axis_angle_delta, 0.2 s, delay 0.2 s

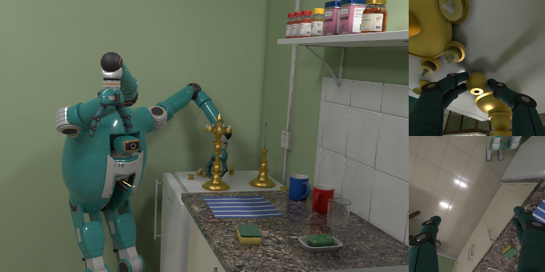R 510 -321 367, 0 0 -100, 0 100 0, 126, tips 0 -75 146, 12 74 147, -12 74 147. L 230 489 25, 12 -38 -92, 95 31 -1, 32, tips 0 26 145, 12 -22 146, -12 -23 147. Base. Camera 1891 -1204 633, -71 69 -17, 69 72 4

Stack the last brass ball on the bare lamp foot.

right position: 0.0 0.0 0.0
left position: 4.0 3.0 6.0; rotation: -0.04 -0.05 1.00 10.6; gripper: 1.7; thumb: 0.0 -1.3 -0.3; index: 0.0 0.9 -0.3; middle: 0.0 1.0 -0.2
base: 0.0 0.0 0.0
